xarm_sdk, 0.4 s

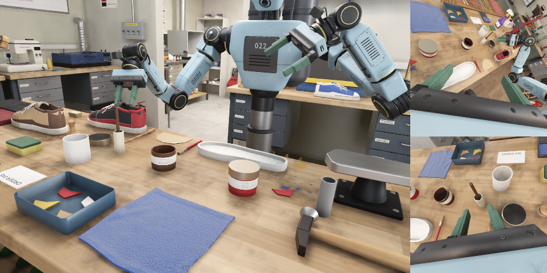R 533 -314 153, 61 29 -73, 37 -93 -6, 40. L 371 142 309, 39 -71 -59, -63 -67 40, 110. Camera 1188 357 359, -83 -45 -33, -49 87 3
right.set_servo_cartesian([532.6, -313.6, 152.5, -175.1, -42.6, 18.3])
right.set_gripper_position(311)
left.set_servo_cartesian([370.6, 142.2, 308.6, 146.1, -44.9, -17.5])
left.set_gripper_position(850)

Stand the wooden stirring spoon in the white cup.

right.set_servo_cartesian([514.9, -326.4, 107.0, -173.4, -23.1, 9.6])
right.set_gripper_position(233)
left.set_servo_cartesian([370.4, 141.9, 308.5, 146.1, -44.9, -17.5])
